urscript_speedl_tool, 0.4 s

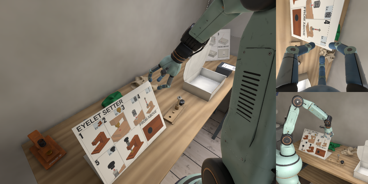R 92 394 552, -44 88 15, -39 -34 86, 44, tips 0 -30 147, 26 15 146, -26 15 146. Base. Camera 1503, 1 64 77, 100 -1 0

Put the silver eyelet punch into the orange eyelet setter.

speedl(in_tool([-0.230, -0.045, 0.043, 0.27, -0.32, 0.07]), a=5)
rq_move(176)
set_thumb([0.000, 0.000, 0.000])
set_index([0.000, 0.000, 0.000])
set_middle([0.000, 0.000, 0.000])
set_base([0.000, 0.000, 0.000])
